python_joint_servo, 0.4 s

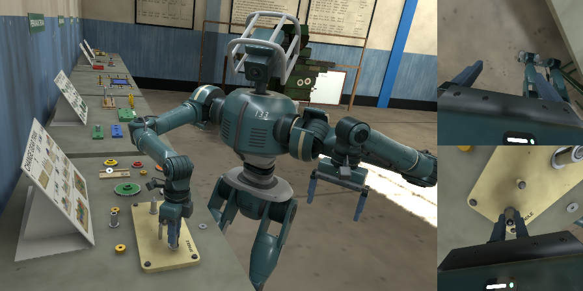R joints 81 7 -86 75 -99 90 139, 490 24 62, 0 0 -100, -95 -32 -1, 19. L joints 147 95 -121 132 -75 112 -139, 272 372 208, -1 0 -100, 0 -100 0, 110. Torso joints 400. Base. Camera 1049 494 607, -79 -50 -34, -56 82 10
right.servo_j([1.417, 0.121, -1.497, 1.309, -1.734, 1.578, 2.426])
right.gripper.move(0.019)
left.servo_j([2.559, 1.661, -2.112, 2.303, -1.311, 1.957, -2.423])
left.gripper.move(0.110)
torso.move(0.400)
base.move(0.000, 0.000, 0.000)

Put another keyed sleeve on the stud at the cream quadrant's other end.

right.servo_j([1.401, 0.122, -1.506, 1.308, -1.746, 1.562, 2.426])
right.gripper.move(0.008)
left.servo_j([2.560, 1.661, -2.111, 2.304, -1.310, 1.957, -2.422])
